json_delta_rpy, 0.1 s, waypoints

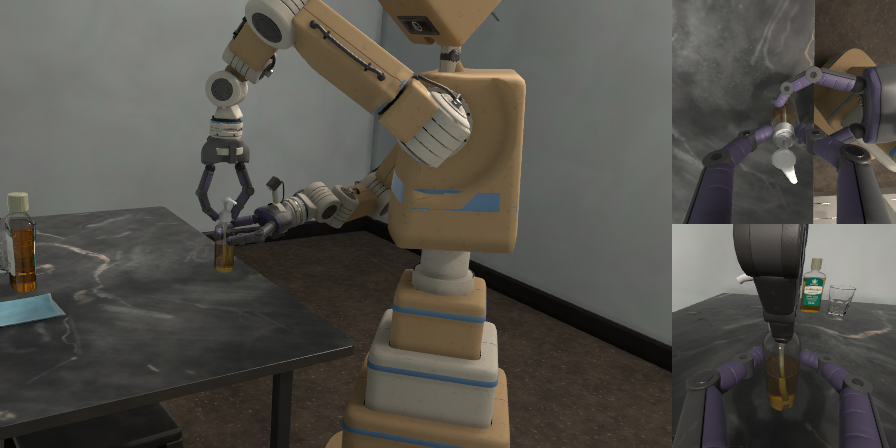R 422 155 69, 61 77 -19, 78 -62 0, 35, tips 0 -28 146, 0 24 145. L 424 157 117, 0 0 -100, -73 -68 0, 21, tips 0 19 146, 0 -18 146. Camera -30 1351 460, 19 -95 -27, -98 -21 6

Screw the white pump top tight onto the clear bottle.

{"right": {"position": {"x": 0.0, "y": -0.5, "z": -0.1}, "rotation": {"roll": -0.5, "pitch": 0.1, "yaw": 0.7}, "grip": 0.48, "thumb": {"thumb_x": 0.0, "thumb_y": -11.4, "thumb_z": -0.1}, "index": {"index_x": 0.0, "index_y": 13.5, "index_z": 1.1}}, "left": {"position": {"x": -0.1, "y": 0.3, "z": 0.7}, "rotation": {"roll": 0.0, "pitch": 0.0, "yaw": -0.1}, "grip": 0.42, "thumb": {"thumb_x": 0.0, "thumb_y": 16.6, "thumb_z": 0.0}, "index": {"index_x": 0.0, "index_y": -15.5, "index_z": 0.1}}}
